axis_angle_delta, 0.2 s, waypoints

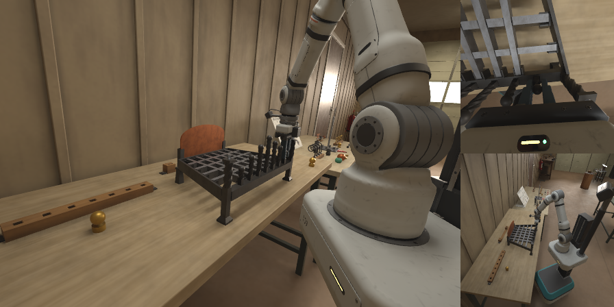R 142 -435 123, -3 -4 -100, -58 -82 5, 17. Base. Camera 339 382 329, 2 -97 -26, -100 -4 7

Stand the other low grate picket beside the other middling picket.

position: 0.0 0.0 -0.2; rotation: -0.99 0.08 -0.14 0.1; gripper: 0.0
base: 0.0 0.0 0.0
